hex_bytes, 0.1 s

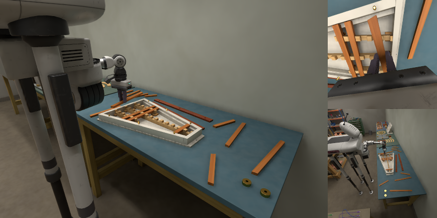R -238 370 1011, 1 100 0, -87 1 49, 18. Base. Camera 468, 0 39 92, 100 1 0

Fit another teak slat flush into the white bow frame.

82F7BC86180380487BFFF800800800
